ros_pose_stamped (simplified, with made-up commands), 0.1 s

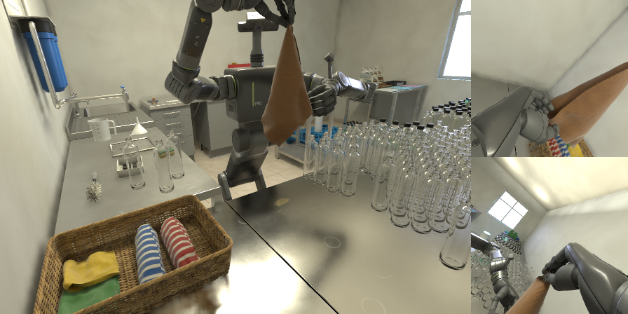R 476 -185 681, 11 70 -71, 11 70 71, 0, tips 14 43 124, 22 52 126, 5 51 126, -13 47 121, -27 49 110. L 488 -111 460, -10 -97 -23, -99 10 0, 29, tips 15 -25 124, 21 -69 125, 4 -69 125, -13 -69 122, -27 -71 109. Base. Camera 1111 -640 604, -84 38 -38, 43 90 -4
right_pose: {position: {x: 0.4761, y: -0.1848, z: 0.6813}, orientation: {x: 0.073, y: 0.921, z: 0.382, w: 0.032}}
right_gripper: {position: 0.0000}
right_thumb: {thumb_x: 0.0141, thumb_y: 0.0429, thumb_z: 0.1243}
right_index: {index_x: 0.0222, index_y: 0.0515, index_z: 0.1261}
right_middle: {middle_x: 0.0047, middle_y: 0.0507, middle_z: 0.1260}
right_ring: {ring_x: -0.0125, ring_y: 0.0467, ring_z: 0.1212}
right_little: {little_x: -0.0274, little_y: 0.0488, little_z: 0.1096}
left_pose: {position: {x: 0.4879, y: -0.1113, z: 0.4599}, orientation: {x: 0.524, y: -0.582, z: 0.418, w: 0.461}}
left_gripper: {position: 0.0286}
left_thumb: {thumb_x: 0.0150, thumb_y: -0.0252, thumb_z: 0.1243}
left_index: {index_x: 0.0210, index_y: -0.0687, index_z: 0.1254}
left_middle: {middle_x: 0.0041, middle_y: -0.0689, middle_z: 0.1252}
left_ring: {ring_x: -0.0127, ring_y: -0.0690, ring_z: 0.1218}
left_little: {little_x: -0.0272, little_y: -0.0711, little_z: 0.1094}
base: {forward: 0.0000, left: 0.0000, turn_left: 0.000}

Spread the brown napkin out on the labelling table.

right_pose: {position: {x: 0.4761, y: -0.1847, z: 0.6813}, orientation: {x: 0.072, y: 0.921, z: 0.382, w: 0.032}}
right_thumb: {thumb_x: 0.0188, thumb_y: 0.0735, thumb_z: 0.1087}
right_index: {index_x: 0.0188, index_y: 0.0315, index_z: 0.1174}
right_middle: {middle_x: 0.0044, middle_y: 0.0407, middle_z: 0.1210}
right_ring: {ring_x: -0.0125, ring_y: 0.0466, ring_z: 0.1211}
right_little: {little_x: -0.0275, little_y: 0.0496, little_z: 0.1096}
left_pose: {position: {x: 0.4810, y: -0.1152, z: 0.4597}, orientation: {x: 0.524, y: -0.581, z: 0.417, w: 0.461}}
left_gripper: {position: 0.0284}
left_thumb: {thumb_x: 0.0149, thumb_y: -0.0254, thumb_z: 0.1243}
left_index: {index_x: 0.0210, index_y: -0.0688, index_z: 0.1254}
left_middle: {middle_x: 0.0041, middle_y: -0.0690, middle_z: 0.1252}
left_ring: {ring_x: -0.0128, ring_y: -0.0689, ring_z: 0.1218}
left_little: {little_x: -0.0272, little_y: -0.0713, little_z: 0.1094}
base: {forward: -0.0001, left: 0.0000, turn_left: 0.000}
